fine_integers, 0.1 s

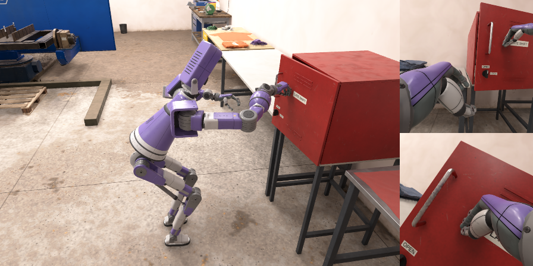R 740 67 1060, 62 29 -72, 67 27 69, 0, tips 15 41 125, 21 51 126, 4 49 125, -12 51 122. L 485 306 883, 51 -60 -62, -85 -23 -47, 47, tips 15 -16 124, 21 -78 125, 4 -78 125, -12 -78 122. Base. Camera -46 -1531 1742, 13 86 -50, 99 -15 0
74012,6681,106006,14448,21691,8908,0,1463,4088,12450,2110,5083,12570,415,4932,12487,-1246,5098,12173,48517,30566,88301,19982,-18856,13158,4671,1517,-1599,12441,2100,-7756,12530,363,-7783,12536,-1249,-7824,12200,0,0,0

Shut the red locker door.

74498,6805,106069,14461,21549,8915,0,1543,4464,12342,2078,4810,12477,421,4908,12465,-1250,5116,12182,48510,30557,88297,19979,-18861,13163,4644,1511,-1580,12440,2097,-7682,12530,366,-7701,12532,-1246,-7753,12202,-6,6,-1
